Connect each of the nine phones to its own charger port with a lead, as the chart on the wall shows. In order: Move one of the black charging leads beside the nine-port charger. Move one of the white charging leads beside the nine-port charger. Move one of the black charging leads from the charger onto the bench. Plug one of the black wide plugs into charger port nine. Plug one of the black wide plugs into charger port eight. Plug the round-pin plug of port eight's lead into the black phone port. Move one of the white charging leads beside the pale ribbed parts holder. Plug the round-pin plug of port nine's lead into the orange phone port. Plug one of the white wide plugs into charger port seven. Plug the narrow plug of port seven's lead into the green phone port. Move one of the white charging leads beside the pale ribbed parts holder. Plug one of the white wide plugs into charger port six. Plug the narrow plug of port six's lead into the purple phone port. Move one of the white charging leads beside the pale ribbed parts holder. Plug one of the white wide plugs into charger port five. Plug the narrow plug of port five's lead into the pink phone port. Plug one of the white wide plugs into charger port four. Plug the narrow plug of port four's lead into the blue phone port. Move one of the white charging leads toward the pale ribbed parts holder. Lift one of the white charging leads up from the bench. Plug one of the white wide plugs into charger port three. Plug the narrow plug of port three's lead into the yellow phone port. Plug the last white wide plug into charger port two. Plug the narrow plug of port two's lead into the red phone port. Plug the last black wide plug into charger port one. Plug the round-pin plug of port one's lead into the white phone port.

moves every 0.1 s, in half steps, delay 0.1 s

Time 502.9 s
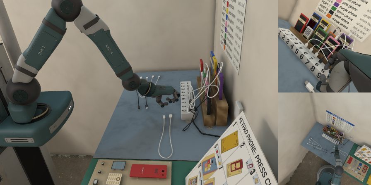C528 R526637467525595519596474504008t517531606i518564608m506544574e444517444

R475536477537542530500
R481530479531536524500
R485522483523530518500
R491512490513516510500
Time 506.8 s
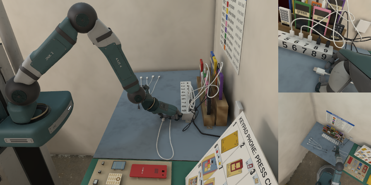C528 R525654466515590541595499468012t518528607i517568609m506544574e454528444

R506506522t500498500i501494499
Ri501494500
Ri501494500
Ri501494500
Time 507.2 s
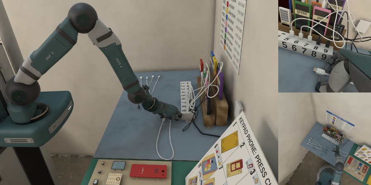C528 R526654467515590541595499468009t518528606i518561608m507544574e455528444

Rt500503499i500499499
Rt500506499i500497498m500500498
R500500504499498502500t500510497i501495496m500500497
R501498503i501493496m500500497
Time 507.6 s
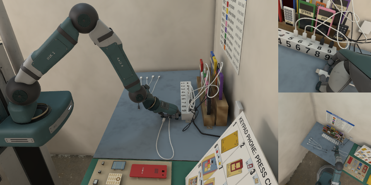C528 R526654469513591540596499471005t518531606i518557608m507544573e455529445

R502492501t501509497i502491496m500500497
R504484502i502491496m500500497
R501476503i502491495m500500497
R501470503
